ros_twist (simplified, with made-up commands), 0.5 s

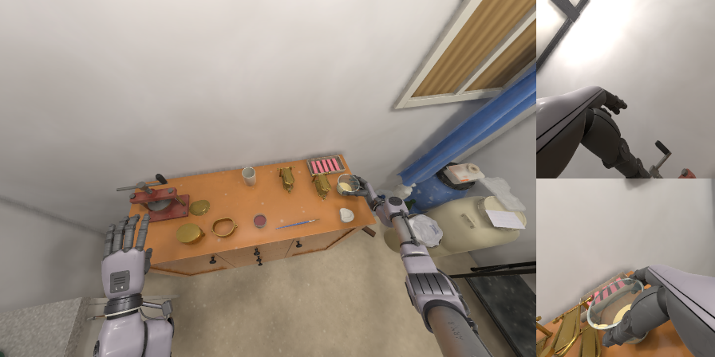R 588 -482 72, 57 67 -48, 77 -64 1, 88, tips 20 5 127, 27 111 121, 5 104 126, -15 95 122, -38 93 107. L 405 291 365, 86 16 -49, -51 20 -84, 96, tips 15 12 123, 26 -105 124, 5 -106 125, -16 -106 122, -40 -102 103. Base. Head -10 58. Camera 228 -12 852, 52 -9 -85, -17 -99 0

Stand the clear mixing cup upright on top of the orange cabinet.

right_twist: {linear: {x: 0.000, y: -0.002, z: -0.025}, angular: {x: 0.00, y: 0.00, z: 0.00}}
right_gripper: {position: 0.073}
right_thumb: {thumb_x: 0.000, thumb_y: 0.000, thumb_z: 0.000}
right_index: {index_x: 0.000, index_y: 0.000, index_z: 0.000}
right_middle: {middle_x: 0.000, middle_y: 0.000, middle_z: 0.000}
right_ring: {ring_x: 0.000, ring_y: 0.000, ring_z: 0.000}
right_little: {little_x: 0.000, little_y: 0.000, little_z: 0.000}
left_twist: {linear: {x: 0.000, y: 0.000, z: 0.000}, angular: {x: 0.00, y: 0.00, z: 0.00}}
left_gripper: {position: 0.096}
left_thumb: {thumb_x: 0.000, thumb_y: 0.000, thumb_z: 0.000}
left_index: {index_x: 0.000, index_y: 0.000, index_z: 0.000}
left_middle: {middle_x: 0.000, middle_y: 0.000, middle_z: 0.000}
left_ring: {ring_x: 0.000, ring_y: 0.000, ring_z: 0.000}
left_little: {little_x: 0.000, little_y: 0.000, little_z: 0.000}
cmd_vel: {linear: {x: 0.000, y: 0.000}, angular: {z: 0.000}}
head: {pan: 0.00, tilt: 0.00}
